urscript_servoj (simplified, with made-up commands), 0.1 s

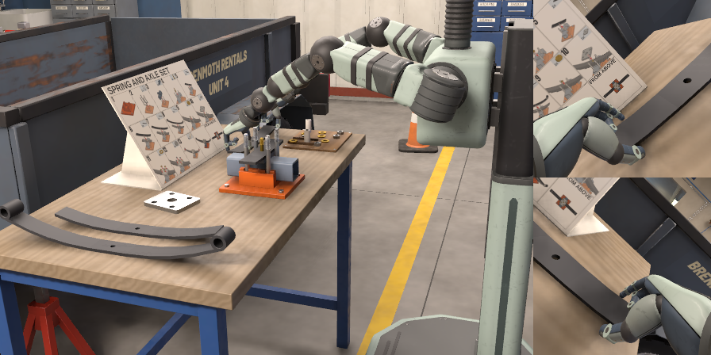R joints 110 37 39 70 20 -7 -40, 671 -295 815, 5 17 -98, 100 -2 4, 35, tips 12 7 104, 13 72 105, 5 37 62, -9 34 56. L joints 110 -17 23 56 19 -10 9, 673 -47 817, 5 -17 -98, -100 1 -5, 34, tips 13 -7 105, 13 -72 105, 5 -37 62, -8 -34 56. Torso joints 634. Base. Camera -79 1645 1388, 34 -88 -34, -93 -35 -3
right: servoj([1.9130, 0.6379, 0.6738, 1.2147, 0.3475, -0.1264, -0.6994])
right: rq_move(145)
right: set_thumb([0.012, 0.007, 0.104])
right: set_index([0.013, 0.072, 0.105])
right: set_middle([0.005, 0.037, 0.062])
right: set_ring([-0.009, 0.034, 0.056])
left: servoj([1.9120, -0.2975, 0.4011, 0.9714, 0.3392, -0.1757, 0.1578])
left: rq_move(147)
left: set_thumb([0.013, -0.007, 0.105])
left: set_index([0.013, -0.072, 0.105])
left: set_middle([0.005, -0.037, 0.062])
left: set_ring([-0.008, -0.034, 0.056])
set_torso([0.634])
set_base([0.000, 0.000, 0.0000])

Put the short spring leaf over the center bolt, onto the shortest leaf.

right: rq_move(155)
right: set_thumb([0.013, 0.011, 0.104])
right: set_index([0.013, 0.069, 0.105])
right: set_ring([-0.009, 0.034, 0.055])
left: servoj([1.9120, -0.2979, 0.4012, 0.9707, 0.3395, -0.1767, 0.1581])
left: rq_move(157)
left: set_thumb([0.013, -0.011, 0.105])
left: set_index([0.013, -0.068, 0.105])
left: set_middle([0.005, -0.037, 0.063])
set_base([0.000, 0.000, -0.0001])
